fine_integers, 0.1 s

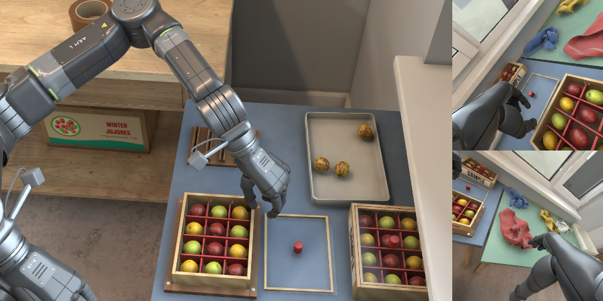R 429 -75 187, 0 0 -100, 100 -9 0, 96, tips 15 -12 123, 21 106 124, 4 106 125, -13 107 122, -28 104 102. L 622 275 85, 0 0 -100, -98 21 0, 12, tips 15 -28 124, 16 -66 125, 7 -45 72, -10 -39 63, -21 -40 57. Camera 801 -382 1034, -24 61 -76, 93 36 0
42916,-7518,18709,-23163,-21193,19,9600,1495,-1203,12307,2111,10564,12424,395,10632,12533,-1254,10668,12163,-2815,10436,10223,62210,27494,8496,19675,-24462,-11,1243,1524,-2772,12430,1561,-6568,12513,656,-4462,7161,-963,-3931,6320,-2117,-3960,5749

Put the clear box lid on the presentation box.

42936,-7523,18703,-23151,-21187,27,9600,1492,-1200,12307,2112,10562,12425,393,10631,12533,-1256,10666,12164,-2816,10434,10224,66782,26636,8225,19984,-24189,-12,1601,1529,-2483,12398,1554,-6742,12537,653,-4459,7305,-963,-3931,6520,-2079,-3974,5864
